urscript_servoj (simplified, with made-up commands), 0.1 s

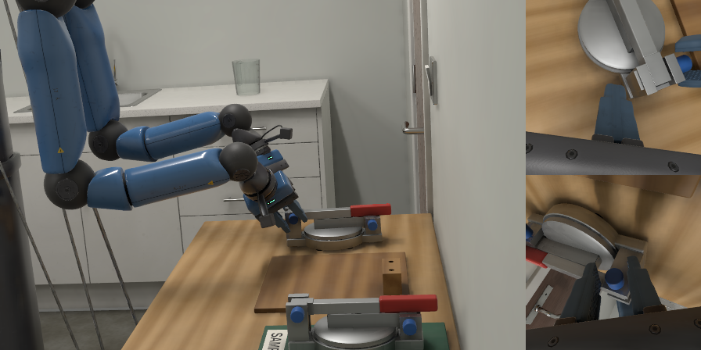R joints 0 -6 105 33 -68 -95, 507 -105 68, 49 50 -71, -86 13 -50, 32. L joints -23 1 103 10 -70 164, 512 -2 74, 45 -36 -82, -62 -78 0, 0. Torso joints 765. Base. Camera 324 -1852 584, 7 97 -23, 99 -9 -7
right: servoj([0.0045, -0.1055, 1.8334, 0.5755, -1.1931, -1.6642])
right: rq_move(167)
left: servoj([-0.3945, 0.0158, 1.7986, 0.1683, -1.2288, 2.8557])
left: rq_move(255)
set_torso([0.765])
set_base([0.000, 0.000, 0.0000])

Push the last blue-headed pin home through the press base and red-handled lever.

right: servoj([0.0279, -0.1215, 1.8829, 0.5800, -1.2331, -1.6657])
left: servoj([-0.3787, -0.0040, 1.8520, 0.1752, -1.2640, 2.8458])
left: rq_move(168)
set_base([0.000, 0.000, 0.0001])
